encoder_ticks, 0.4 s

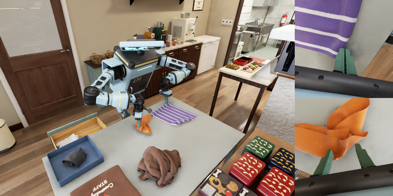R joints 107 63 -101 126 77 -78 22, 387 -278 853, 0 1 -100, 68 -74 -1, 53. L joints 100 38 -107 140 54 -86 19, 308 138 824, 17 1 -99, -98 -5 -17, 1. Torso joints 425. Base. Camera 1114 -904 1649, -61 60 -51, 70 72 0
3270,2770,901,3481,2929,1164,2293,53,3188,2483,835,3641,2660,1069,2266,1,425,0,0,2048

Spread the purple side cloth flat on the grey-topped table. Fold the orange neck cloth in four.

3333,2769,947,3529,3011,1089,2292,66,3187,2483,834,3639,2659,1070,2265,2,426,0,0,2048
